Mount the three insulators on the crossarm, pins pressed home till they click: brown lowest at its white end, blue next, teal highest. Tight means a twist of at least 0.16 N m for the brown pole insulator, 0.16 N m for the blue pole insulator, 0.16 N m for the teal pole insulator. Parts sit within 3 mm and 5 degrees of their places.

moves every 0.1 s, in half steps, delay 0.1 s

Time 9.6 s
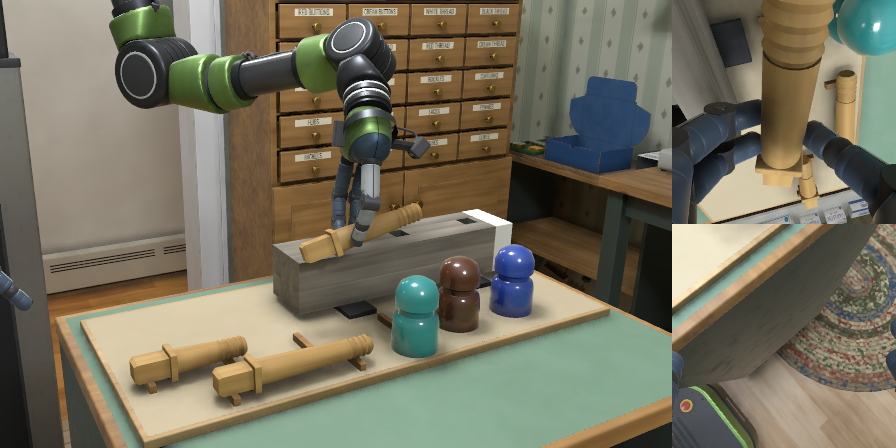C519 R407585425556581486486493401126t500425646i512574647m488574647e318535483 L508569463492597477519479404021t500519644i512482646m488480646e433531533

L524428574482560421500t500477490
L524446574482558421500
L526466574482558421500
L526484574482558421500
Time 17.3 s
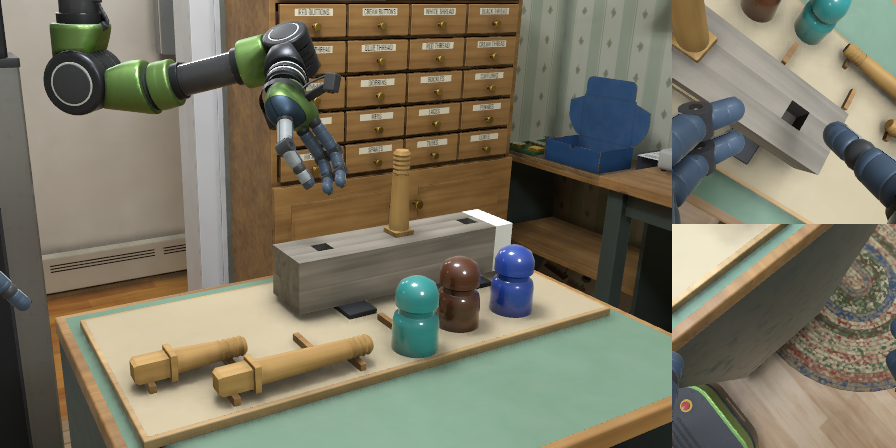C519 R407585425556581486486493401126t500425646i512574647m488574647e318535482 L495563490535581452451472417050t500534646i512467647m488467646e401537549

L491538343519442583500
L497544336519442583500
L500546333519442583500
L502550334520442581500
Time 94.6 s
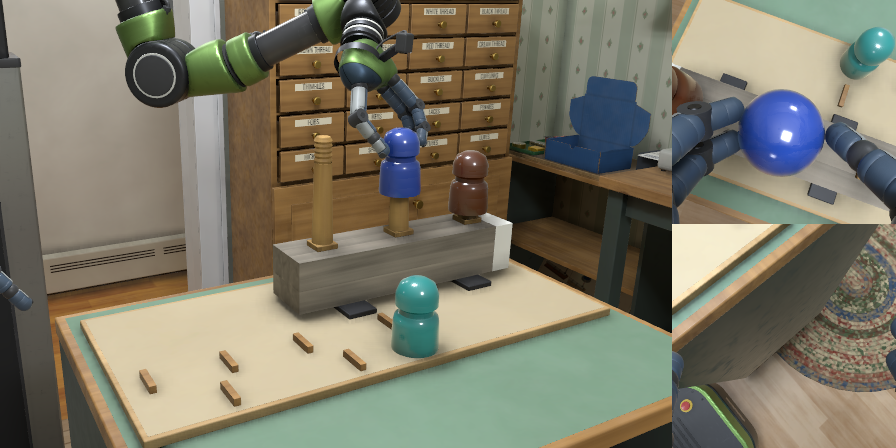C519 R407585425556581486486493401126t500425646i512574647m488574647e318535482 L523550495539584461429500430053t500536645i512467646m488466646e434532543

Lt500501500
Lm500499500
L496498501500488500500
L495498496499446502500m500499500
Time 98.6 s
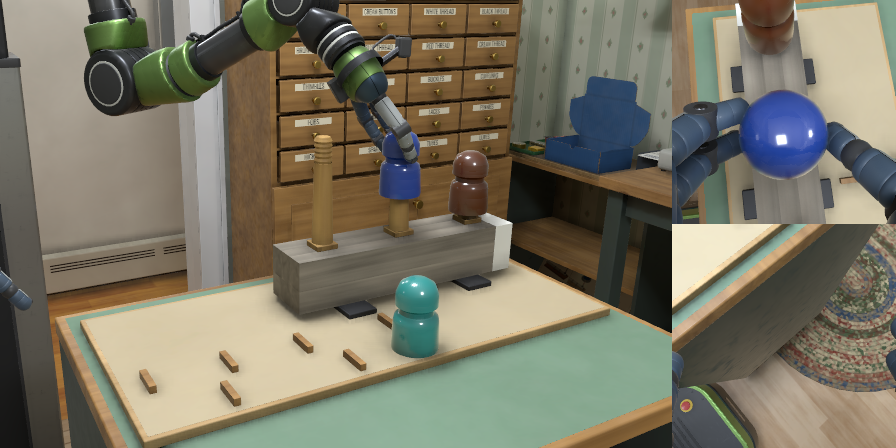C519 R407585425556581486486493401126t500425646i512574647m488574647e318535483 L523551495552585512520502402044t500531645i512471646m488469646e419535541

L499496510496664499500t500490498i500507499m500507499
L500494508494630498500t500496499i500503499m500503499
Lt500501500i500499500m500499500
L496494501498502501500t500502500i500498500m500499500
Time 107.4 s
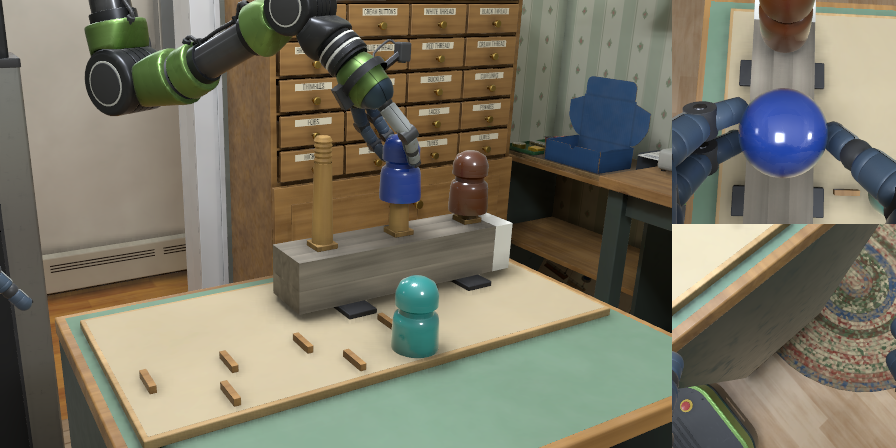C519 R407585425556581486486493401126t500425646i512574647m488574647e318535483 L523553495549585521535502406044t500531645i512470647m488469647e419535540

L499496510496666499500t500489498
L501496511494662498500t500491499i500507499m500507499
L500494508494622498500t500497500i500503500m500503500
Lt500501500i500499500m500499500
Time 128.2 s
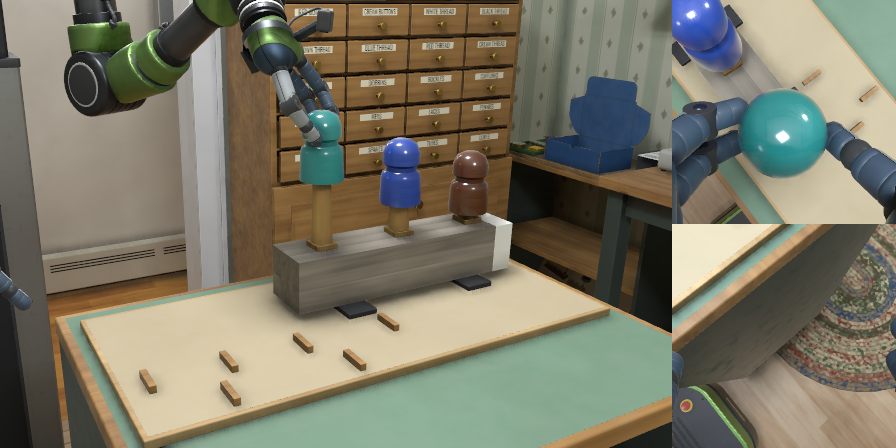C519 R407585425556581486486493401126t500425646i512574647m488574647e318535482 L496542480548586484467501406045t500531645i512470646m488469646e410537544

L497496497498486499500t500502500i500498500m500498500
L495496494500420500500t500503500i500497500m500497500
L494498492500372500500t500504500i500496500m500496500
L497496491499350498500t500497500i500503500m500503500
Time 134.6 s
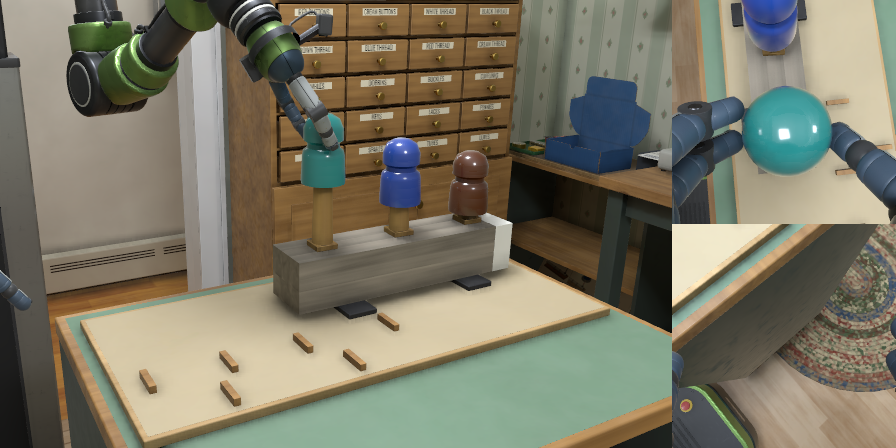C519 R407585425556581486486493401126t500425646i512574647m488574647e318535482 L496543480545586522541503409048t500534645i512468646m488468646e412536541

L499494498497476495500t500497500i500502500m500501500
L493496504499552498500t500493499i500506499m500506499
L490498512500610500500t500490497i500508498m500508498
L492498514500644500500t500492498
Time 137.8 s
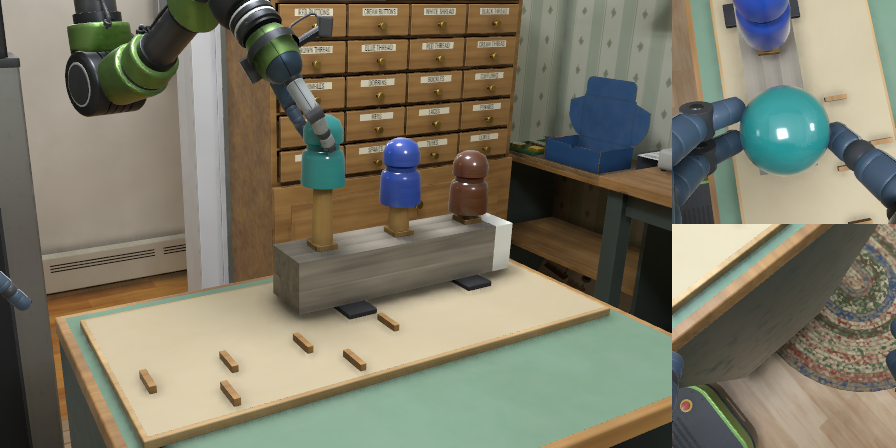C519 R407585425556581486486493401126t500425646i512574647m488574647e318535482 L496544480546586520535502406048t500533645i512468647m488468646e411536542

Lt500494499i500503499m500504499
Lt500489498i500507499m500507499
Lt500490498m500508499
Lt500490498i500509499m500510499
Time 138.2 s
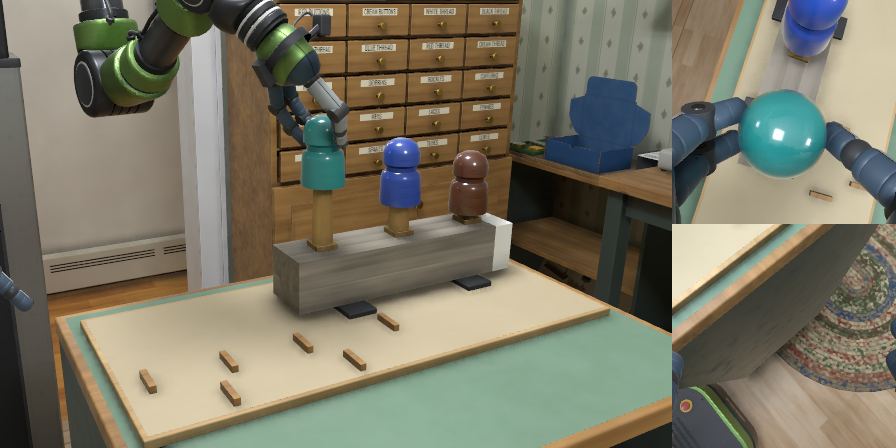C519 R407585425556582486486493401126t500425646i512574647m488574647e318535483 L497544479539586534565500424045t500531645i512469646m488468646e416535534

L498496501t500490498i500509498m500510498
Lm500510498
hold
L498496501500512500500
L494498505500556500500
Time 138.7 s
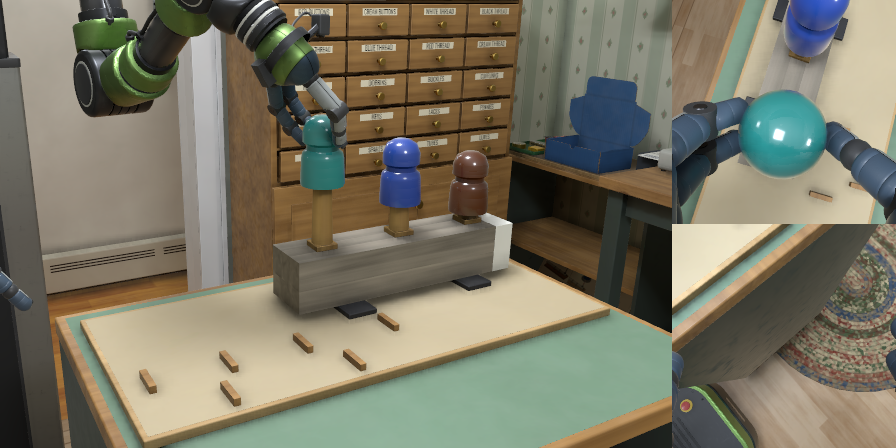C519 R407585425556582486486493401126t500425646i512574647m488574647e318535483 L497543479539586534566500425044t500531645i512470647m488469647e416535534

L493498510502604501500
L492498514500638500500
L494498515500654500500
L496498513498662499500
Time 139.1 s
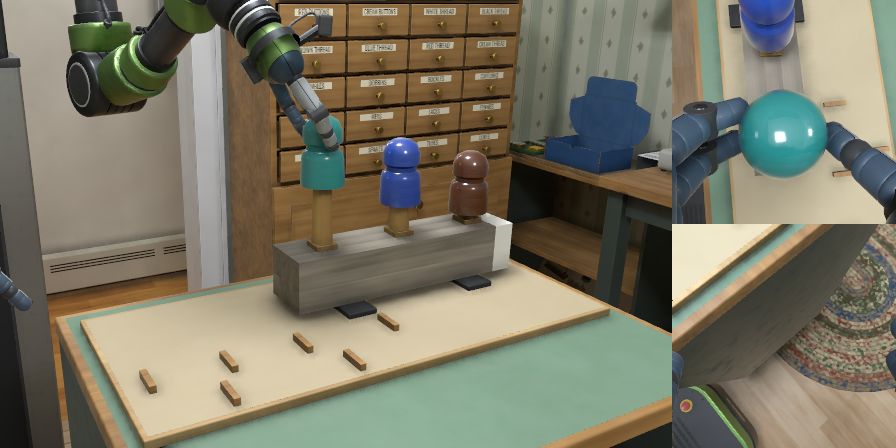C519 R407585425556581486486493401126t500425646i512574647m488574647e318535483 L496544480550586512521502402044t500531645i512470646m488469646e411536542

L499498510496658499500t500492499i500506499m500507499
L500496506494618498500t500497500i500502500m500502500
L499496502496560499500t500501500i500499500m500499500
L496496499498478499500t500502500i500498500m500498500
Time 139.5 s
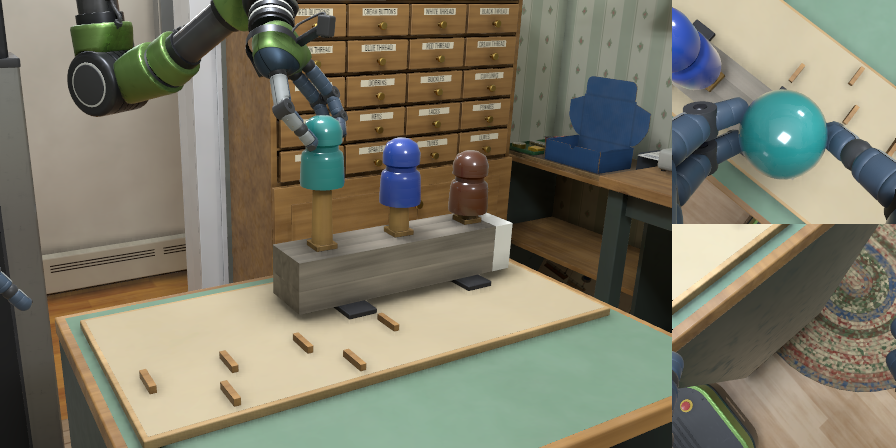C519 R407585425556581486486493401126t500425646i512574647m488574647e318535482 L496544480545586474449500414046t500532645i512470647m488469647e412536544

L495498494502410501500t500503500i500497500m500497500
L494498492500366500500t500504500i500496500m500496500
L495496490501348498500t500501500i500503500m500504500
L500494487497340497500t500496500m500504500
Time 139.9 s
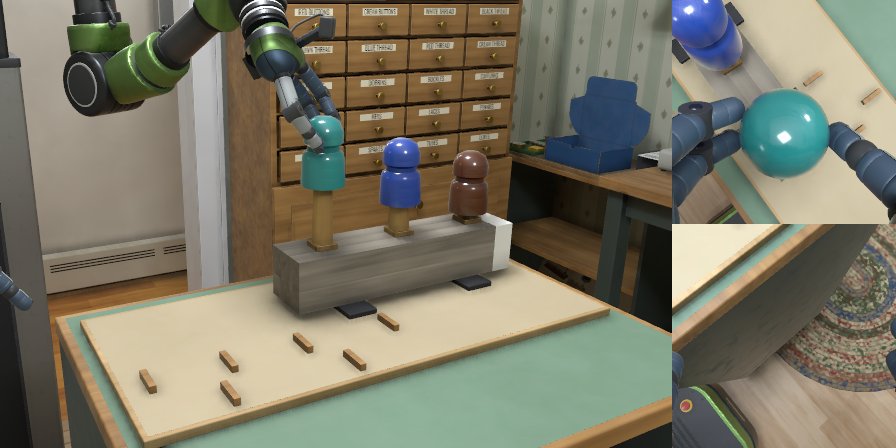C519 R407585425556581486486493401126t500425646i512574647m488574647e318535482 L496544480550587496488502401052t500535645i512467647m488465647e409537545

L504492487497342495500t500491499i500507499m500507499
L503492488496380493500t500487497i500508498m500508498
L500492492498434493500
L494494500497516495500t500489498i500509498m500510498
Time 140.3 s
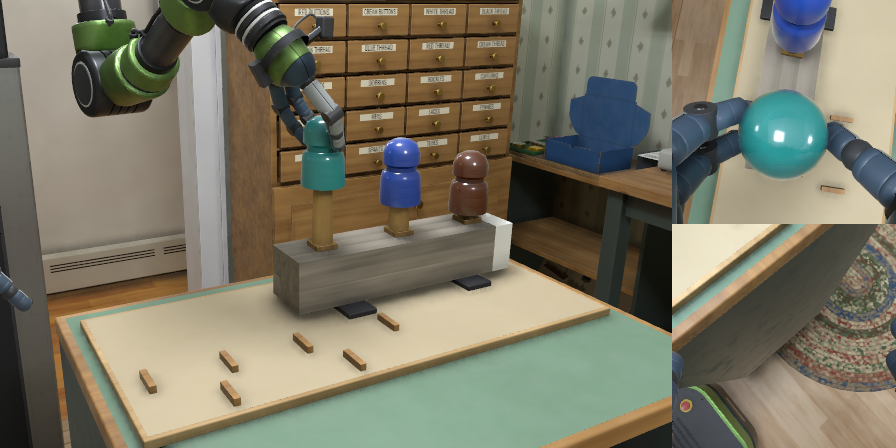C519 R407585425556582486486493401126t500425646i512574647m488574647e318535482 L497544479540586531559501420044t500531645i512470646m488469646e415536537

L491496508499584498500t500490498i500510498
L490496514498630499500
L490496514498652499500
L495496511498660499500
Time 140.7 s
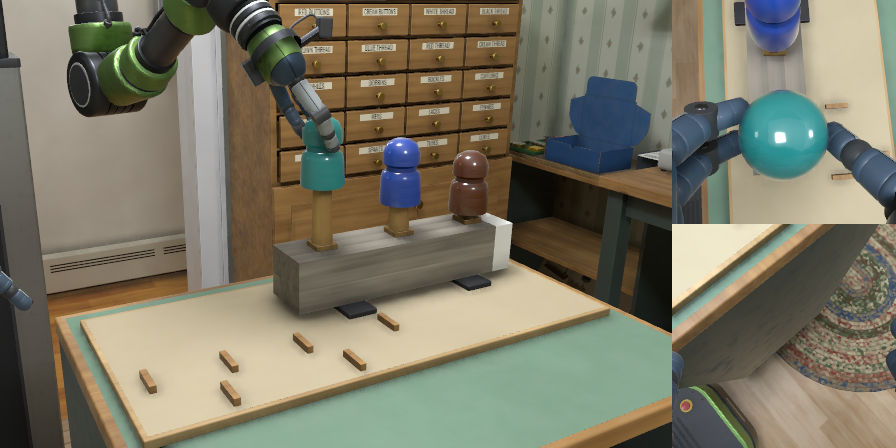C519 R407585425556581486486493401126t500425646i512574647m488574647e318535483 L496544480549586515526502403044t500531645i512471646m488470646e411536541

L497496510496664499500t500491499i500507499m500507499
L498494506494628498500t500496499i500503499m500503499
L497494503494574498500t500501500i500499500m500499500
L496494499496494499500t500502500i500498500m500498500
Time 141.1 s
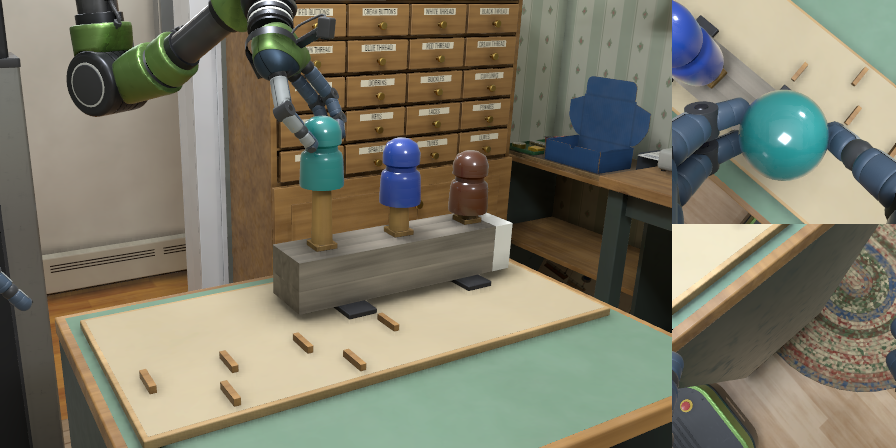C519 R407585425556582486486493401126t500425646i512574647m488574647e318535482 L496544480545586476451501413045t500532645i512471646m488469647e411536544

L495496494500422500500t500503500i500497500m500497500
L495496490500372500500t500504500i500496500m500496500
L495496488501350498500t500499500i500501500m500502500
L500494487499340496500t500497500m500502500
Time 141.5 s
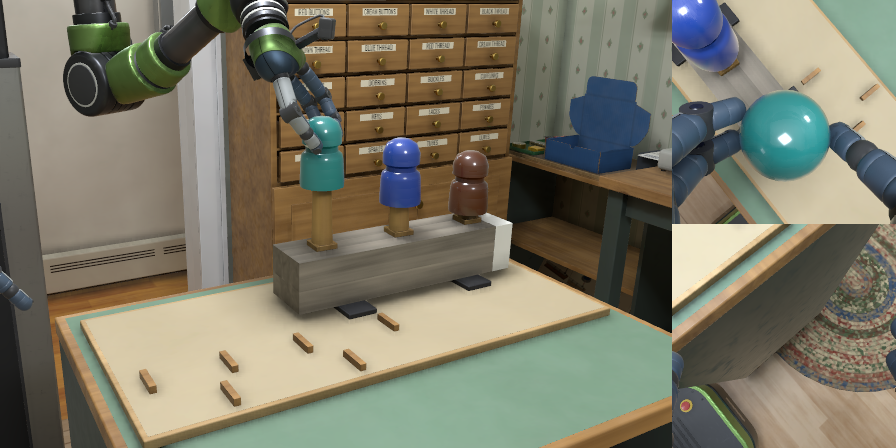C519 R407585425556581486486493401126t500425646i512574647m488574647e318535482 L496545480550587494484502401052t500536645i512467646m488466646e409537545

L504494487497338495500t500492499i500506499m500506499
L506492487496370493500t500489498i500508499m500508499
L503492490496422493500i500508499
L496492499497500495500t500490498i500509498m500510498
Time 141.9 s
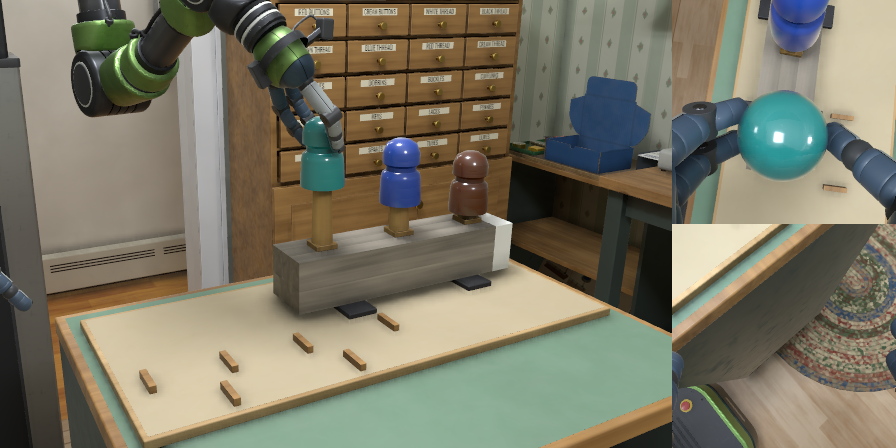C519 R407585425556582486486493401126t500425646i512574647m488574647e318535482 L497545479541586531558502419045t500531645i512470646m488469646e414536537

L491494508499574498500i500510498
L490496514500624500500
L490496514498650499500
L494496513496660499500i500508498
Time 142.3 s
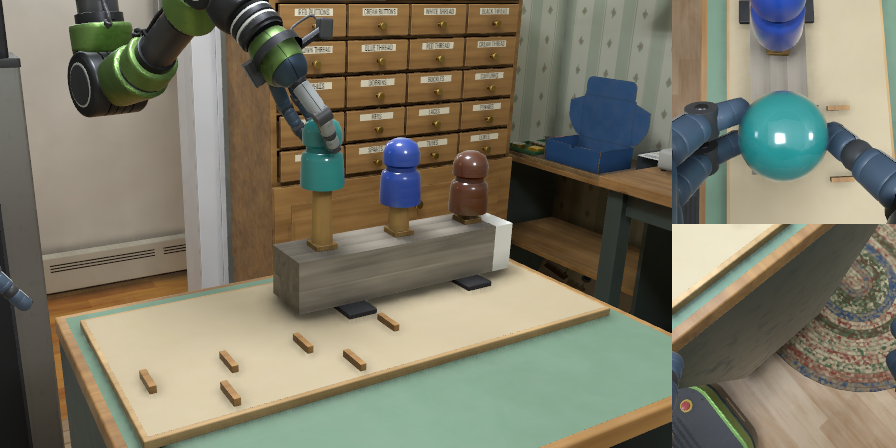C519 R407585425556581486486493401126t500425646i512574647m488574647e318535483 L496545480548586517529502404044t500531645i512471646m488470646e412536541

L497496510496664499500m500508498
L498494506494636498500t500495499i500503499m500504499
Lt500500501i500499500m500499500
L496494499496510499500t500502500i500498500m500498500
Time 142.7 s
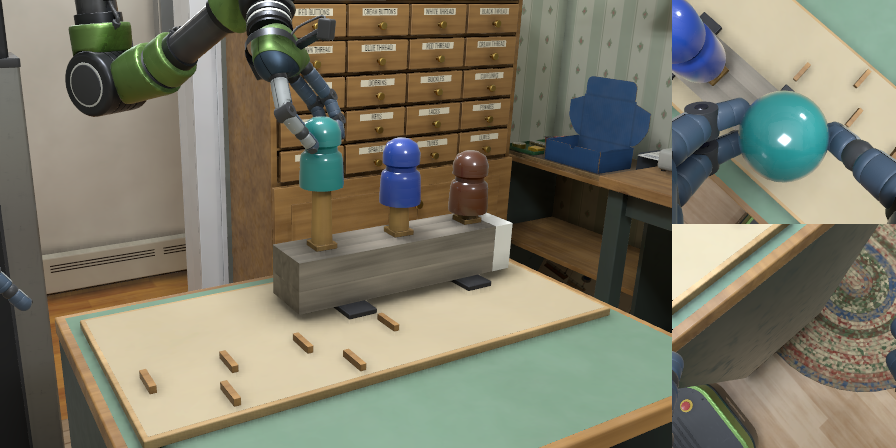C519 R407585425556582486486493401126t500425646i512574647m488574647e318535482 L496545480545586477453501412045t500532645i512471646m488470646e411536545

L495494494500434500500t500503500i500497500m500497500
L494496492500380500500t500504499i500496500m500496500
L495496490501354498500t500504500i500494500m500496500
L499494489499342496500t500498500i500501500m500501500
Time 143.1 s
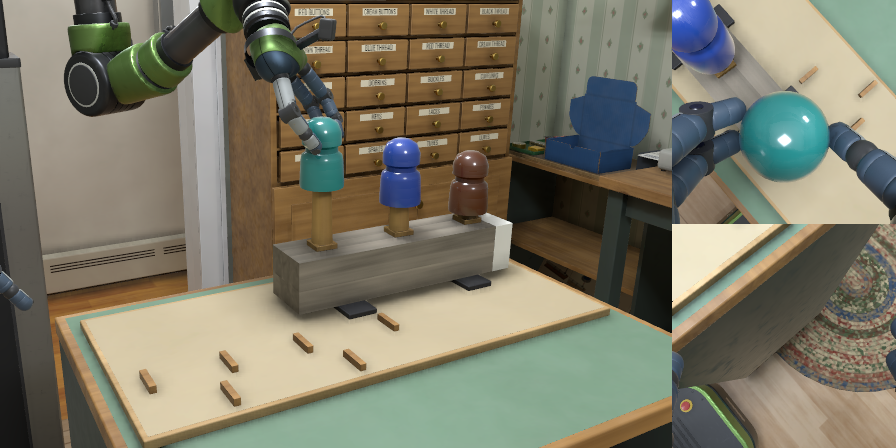C519 R407585425556581486486493401126t500425646i512574647m488574647e318535482 L496545480549587491480501402052t500536645i512468646m488466646e410537545

L504494487497338495500t500493500i500506500m500506500
L504492487496362493500t500495500i500505500m500505500
L503492488496410493500t500500501i500500501m500500501
L497494497497482495500t500497500i500501500m500502500
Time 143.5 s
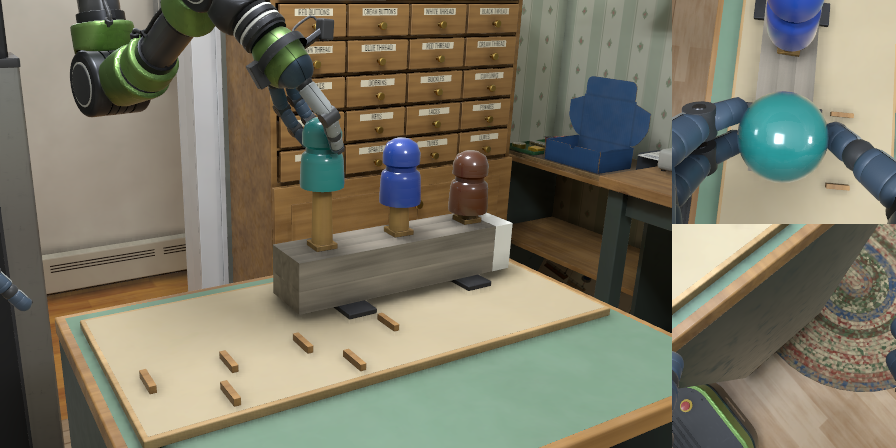C519 R407585425556582486486493401126t500425646i512574647m488574647e318535482 L497545480541586530556502417047t500533645i512470646m488468647e414536538

L493496504499558498500t500493499i500505499m500506499
L490498512500614500500t500490497i500508498m500509498
L490498514500646500500
L494498513498658499500t500489497i500509498m500510498
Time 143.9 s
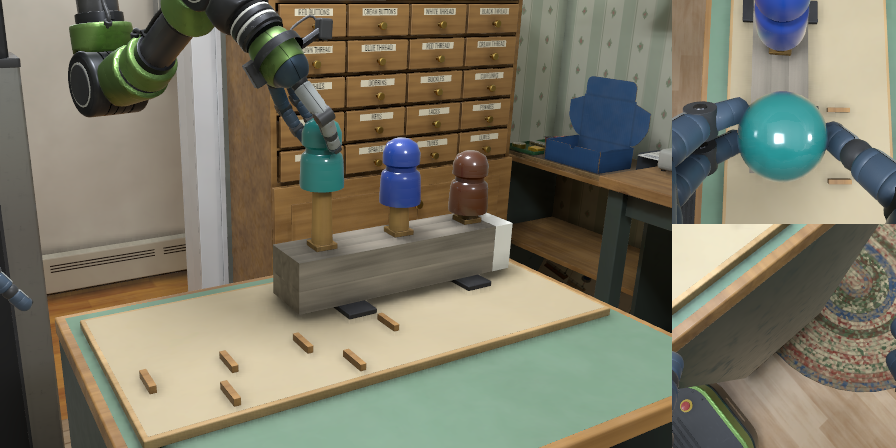C519 R407585425556581486486493401126t500425646i512574647m488574647e318535483 L496545480548586518533502406044t500531645i512470646m488469647e412536540

L497496512496664499500t500489498
L498494508494644498500t500494499i500504499m500505499
L499494504494598498500t500499500i500500501m500501500
L498494501496550499500t500502500i500498500m500498500
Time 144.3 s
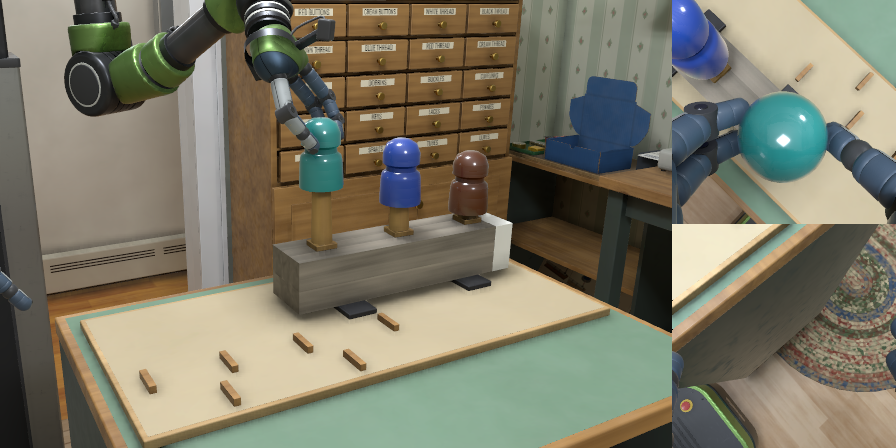C519 R407585425556581486486493401126t500425646i512574647m488574647e318535482 L496545480546586478455501411044t500531645i512471646m488469647e410537545

Lt500503500i500497500m500497500
Lt500504500i500496500m500496500
Lt500504500i500496500m500496500
Li500496500
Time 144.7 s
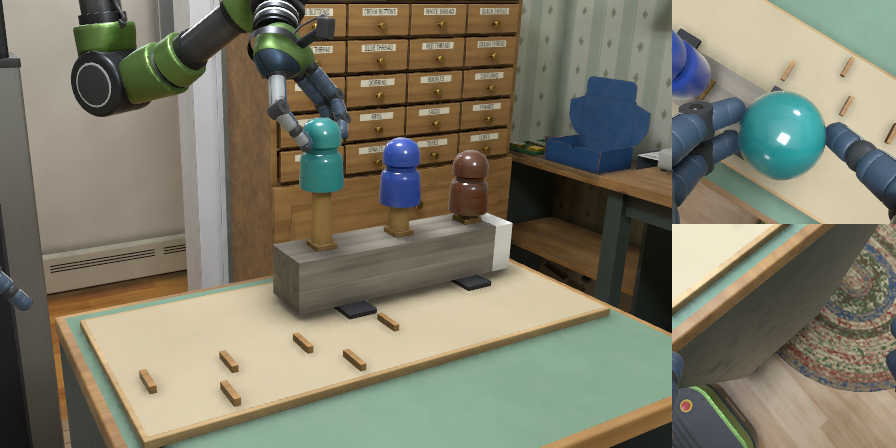C519 R407585425556581486486493401126t500425646i512574647m488574647e318535482 L496544480543586471443500418051t500535645i512467647m488466647e413536544

Li500497500
Lt500502501
Li500498500
L498498501498494499500
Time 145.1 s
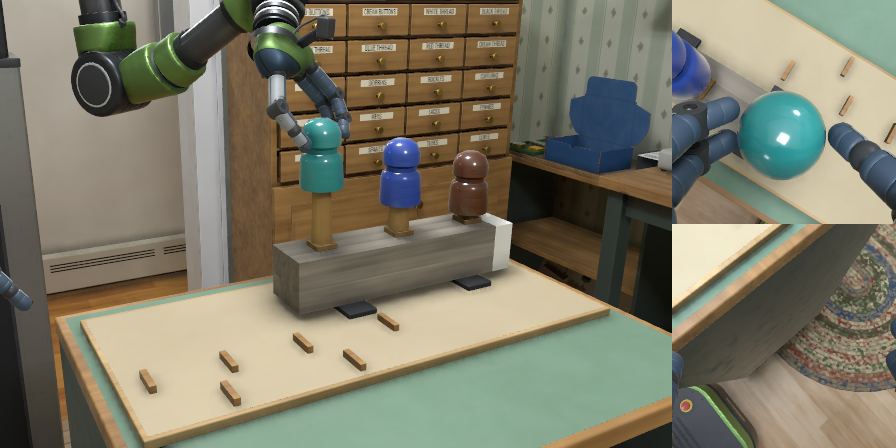C519 R407585425556582486486493401126t500425646i512574647m488574647e318535482 L496544480542586471443500418057t500538645i512464647m488463647e413536544

L496498499500454500500
L495500494500406500500
L496498493500366500500
L497496491499348498500t500497500i500502500m500503500
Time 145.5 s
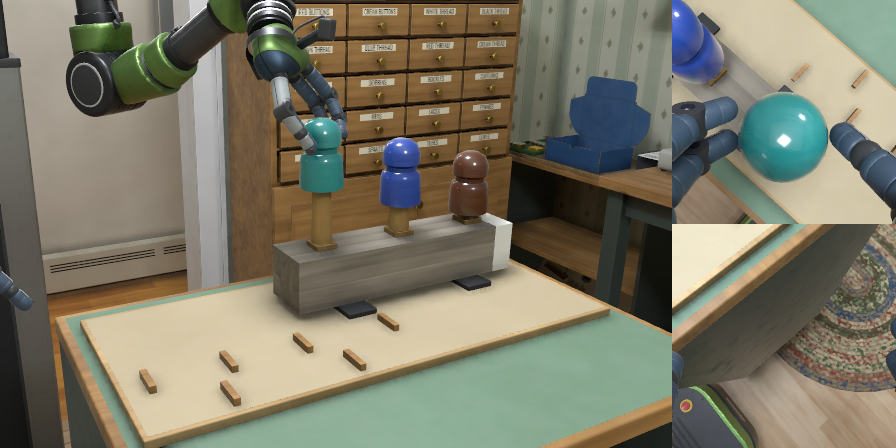C519 R407585425556582486486493401126t500425646i512574647m488574647e318535482 L496545480548587484467501406058t500538646i512463646m488463647e411537545

L499494489497340495500t500495500i500505500m500505500
L502492486498340493500t500495500
L502492486496376493500t500495500i500505500m500505500
L500490492496428493500t500499500i500501500m500501500
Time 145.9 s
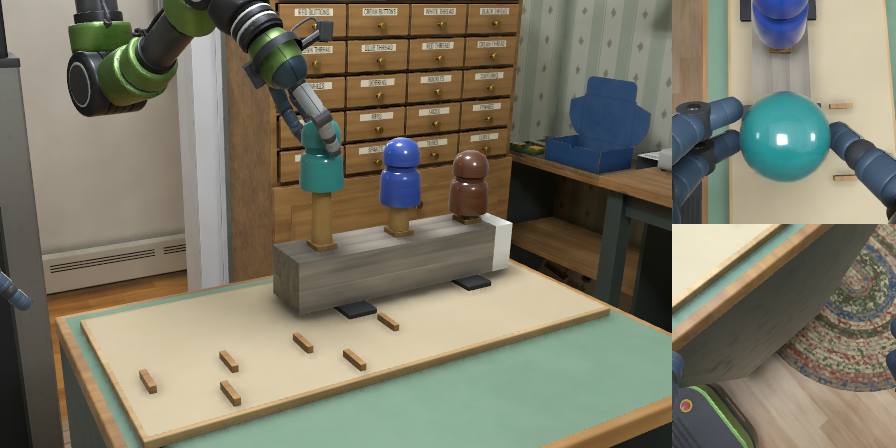C519 R407585425556581486486493401126t500425646i512574647m488574647e318535482 L496545480544586526547502412050t500534646i512467647m488467647e412536541

L496494499497506495500t500496499i500502499m500503499
L493496508501572498500t500493498i500505499m500506499
L492500512500620500500t500489497i500508498m500510498
L494498515500642500500
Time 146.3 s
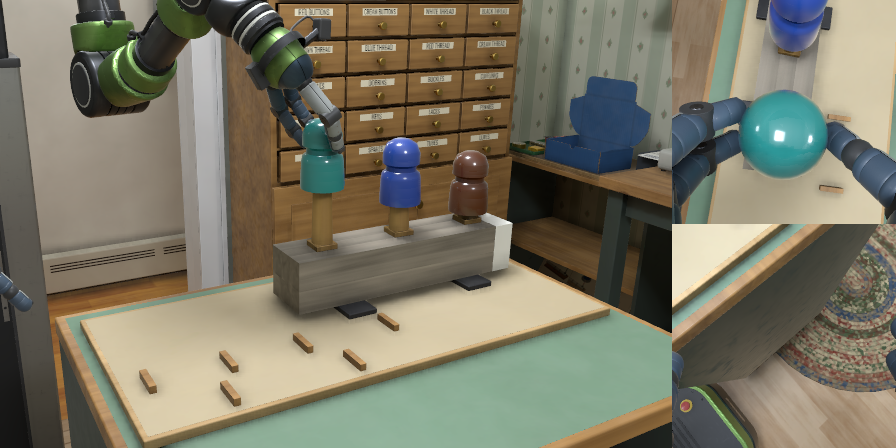C519 R407585425556581486486493401126t500425646i512574647m488574647e318535483 L496545479545586525547501412046t500532645i512469646m488468646e413536538

L497498512498652499500t500490498i500508499
L498496508497652497500t500491498i500507499
L499494504495618496500t500496500i500502500m500503500
L498494501495568496500t500501500i500499500m500499500
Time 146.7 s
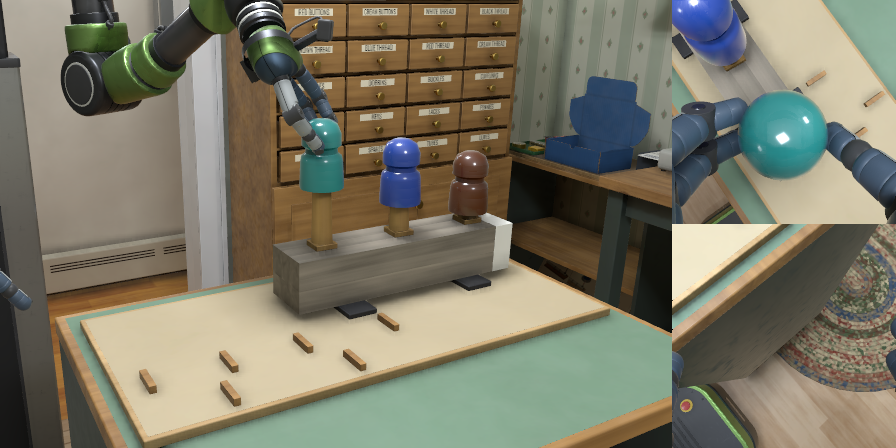C519 R407585425556581486486493401126t500425646i512574647m488574647e318535482 L496545480549586487473501404045t500531645i512470646m488469646e408537545

L499496498496494499500t500502500i500498500m500498500
L497496495500428500500t500503500i500497500m500497500
L496498493501382502500t500504500i500496500m500496500
L497496491500358500500t500501500i500502500m500503500
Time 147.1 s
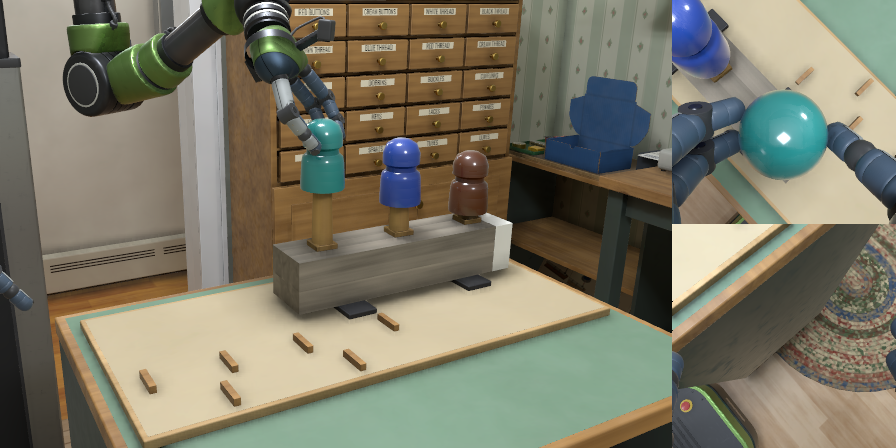C519 R407585425556582486486493401126t500425646i512574647m488574647e318535482 L496545480549586487474501403050t500534645i512467646m488467647e409537545

L500494487499350498500t500498500i500502500m500503500
L504494487497350495500t500493499i500505499m500506499
L503492488496384493500t500500501i500503500m500503500
L502494492496434493500t500497500m500503500
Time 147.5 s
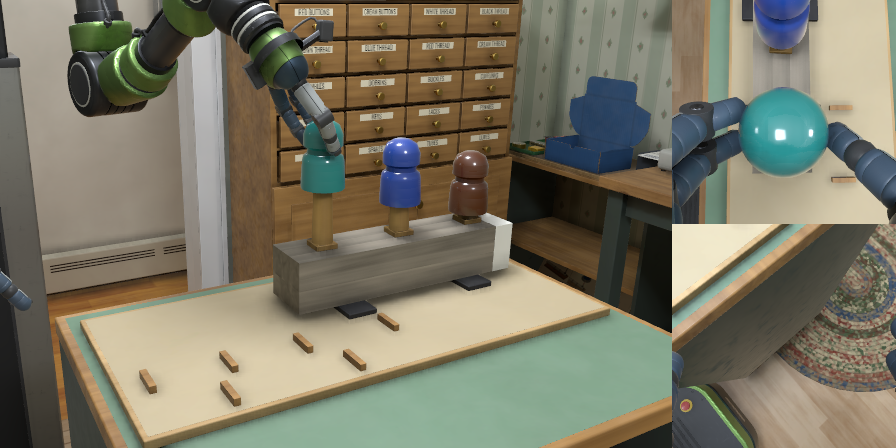C519 R407585425556581486486493401126t500425646i512574647m488574647e318535482 L497545480543586526549502413047t500533645i512469646m488469646e412536540

L496494501497508495500t500494499i500505500m500507499
L491498508501574498500t500489498i500507499m500509498
L490498512502620501500t500491498
L492498514500642500500t500489498i500508498m500510498
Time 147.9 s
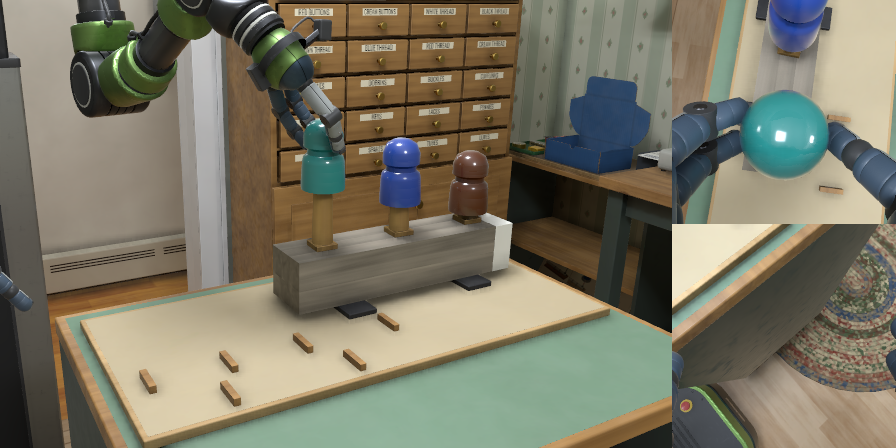C519 R407585425556581486486493401126t500425646i512574647m488574647e318535483 L497545479545586525547501412045t500532645i512471646m488469647e413536538

L495498511498652499500
L497498510496652499500t500491499i500507499m500508499
L498496506494618498500t500496500i500503500m500503500
L497494503496568499500t500501500i500499500m500499500
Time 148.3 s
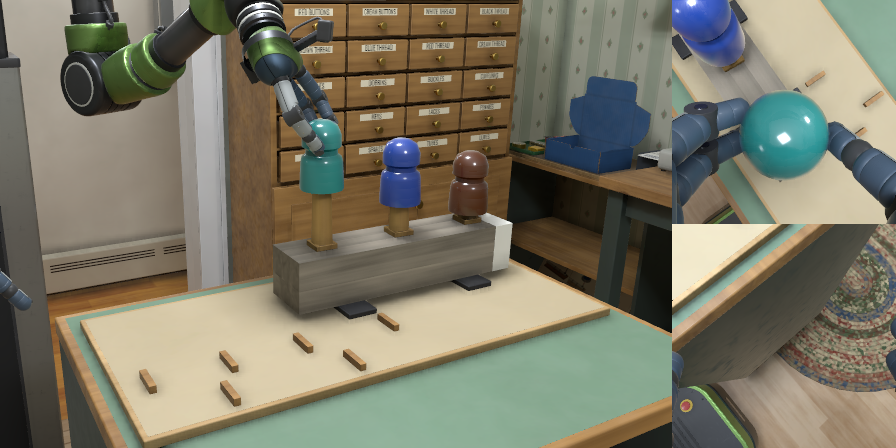C519 R407585425556581486486493401126t500425646i512574647m488574647e318535482 L496545480549586487472501404045t500532645i512471646m488469647e408537546

L498496499498494499500t500502500i500498500m500498500
L497498495500426500500t500503500i500497500m500497500
L497498491502380501500t500504500i500496500m500496500
L497496489501358498500t500501500i500502500m500503500
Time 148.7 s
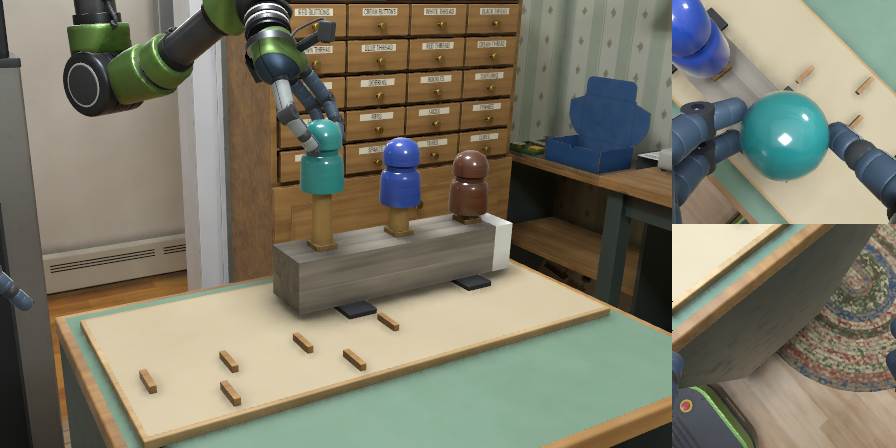C519 R407585425556582486486493401126t500425646i512574647m488574647e318535482 L496546480549586487474501404050t500535645i512468646m488467647e409537545

L500494487497350495500t500496500
L504492487497350495500t500491499i500507499m500508499
L503492488496384493500t500495500i500502500m500503500
L502492492497434495500t500498499i500503499m500503499
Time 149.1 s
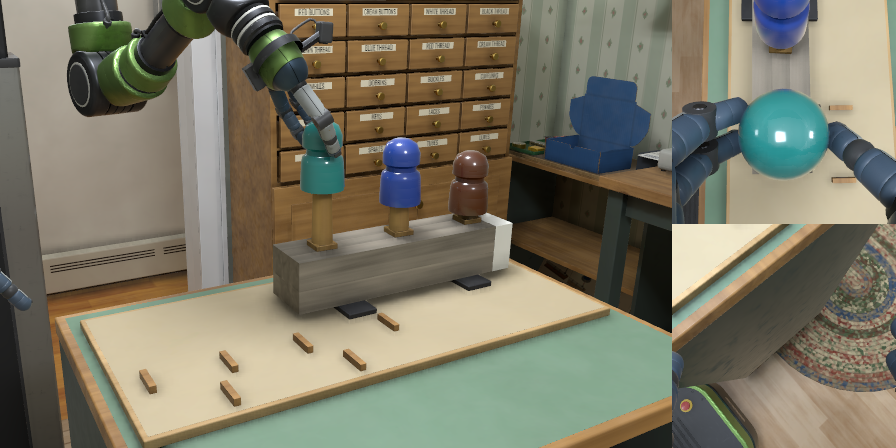C519 R407585425556581486486493401126t500425646i512574647m488574647e318535482 L497546480543586526548502412046t500532645i512470646m488469647e412536541

L496494501497506495500t500495499i500505499m500507498
L491496508499572498500t500491498i500509498m500510497
L490498512500618500500m500510498
L492496514500642500500t500490498
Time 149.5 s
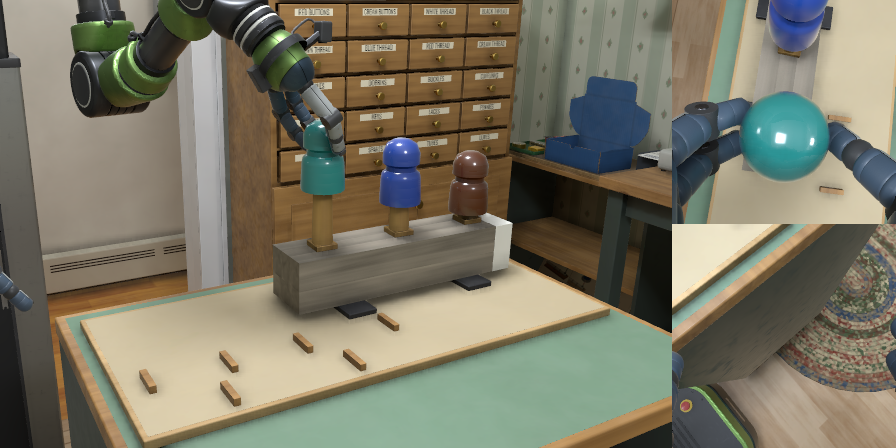C519 R407585425556582486486493401126t500425646i512574647m488574647e318535483 L497546479545586525547501412044t500532645i512472646m488470646e413536538

L495496511498652499500t500489498
L497496510497654497500t500491498i500506499m500508499
L498494506495618496500t500496499i500503499m500503499
L497494503497568497500t500501500i500499500m500499500
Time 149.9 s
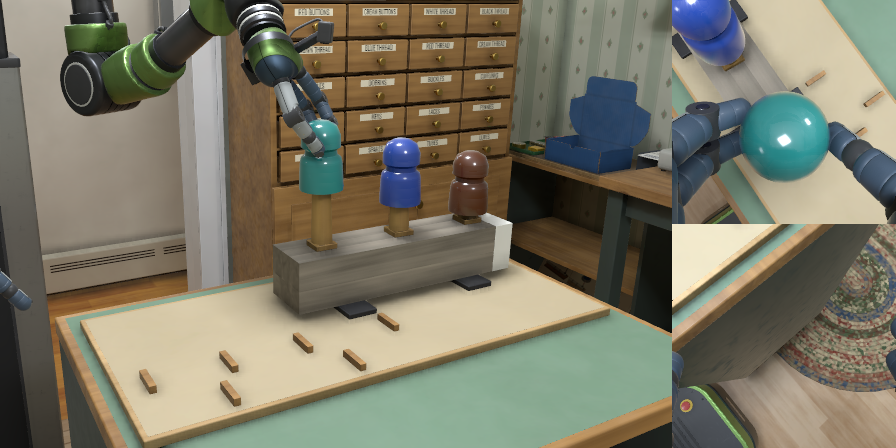C519 R407585425556581486486493401126t500425646i512574647m488574647e318535482 L496546480549586487472501404044t500532645i512472646m488470647e408537546

L496494499498494499500t500502500i500498500m500498500
L495496494500428500500t500503500i500497500m500497500
L497496491502380501500t500504500i500496500m500496500
L497496489500358500500t500498501i500501501m500503500
